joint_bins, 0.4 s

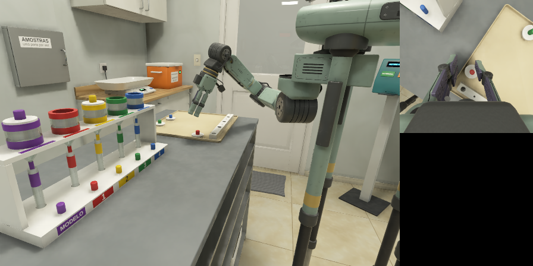R joints 54 84 -53 133 -81 98 -153, 594 103 130, 26 33 -91, 78 -62 0, 38. Torso joints 619. Base. Camera 22 837 343, 56 -77 -32, -80 -59 2

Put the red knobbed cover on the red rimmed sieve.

150 106 111 141 110 125 114 80 128 128 128 128
